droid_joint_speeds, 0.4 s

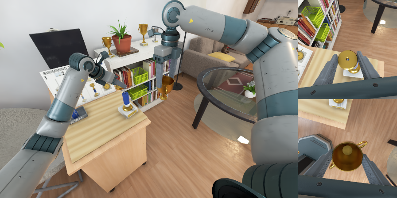R joints 108 50 -85 109 -73 103 -142, 543 -275 335, 0 0 -100, 41 -91 0, 80. L joints 60 4 -36 92 -133 93 2, 727 -81 245, 40 -52 -76, -79 -61 0, 54. Torso joints 653. Camera 135 -32 635, 70 -27 -66, -36 -93 0

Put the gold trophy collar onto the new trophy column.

[0.00, 0.00, 0.00, 0.00, 0.00, 0.00, 0.00, 0.45, -0.07, -0.01, -0.06, -0.01, -0.05, -0.09, -0.01, 0.65, 0.000]
